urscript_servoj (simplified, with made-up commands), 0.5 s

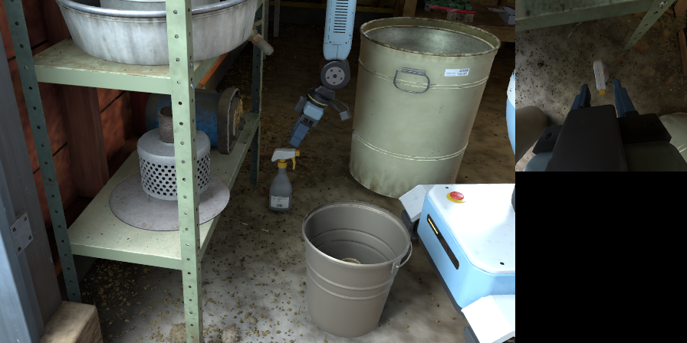R joints 42 97 0 84 -32 -24 0, 640 -367 247, 40 -6 -91, -17 -98 -1, 44. Camera 859 929 901, -7 -86 -51, -100 7 3
servoj([0.7385, 1.6961, 0.0036, 1.4574, -0.5670, -0.4258, 0.0014])
rq_move(136)

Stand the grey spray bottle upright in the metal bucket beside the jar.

servoj([0.7423, 1.7925, 0.0329, 1.2847, -0.5961, -0.3514, 0.0204])
